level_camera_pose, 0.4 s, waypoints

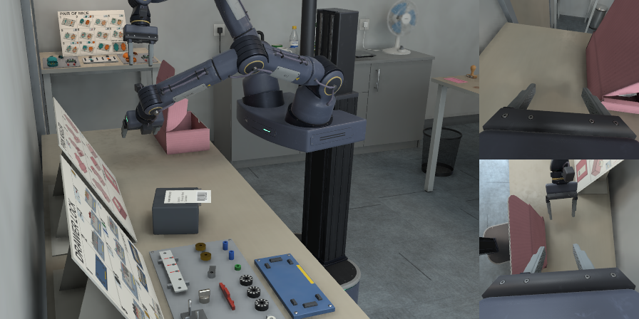R -332 367 1893, 3 91 -41, -93 -12 -34, 55. L -323 569 1745, -31 67 68, 92 2 40, 93. Base. Camera 659, 0 35 93, 100 -1 0
R417592723503591459407488466055 L419642686469567568592502540093 B500500500

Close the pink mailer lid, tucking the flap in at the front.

R410597743512577438407487467055 L431634678467560573593505538067
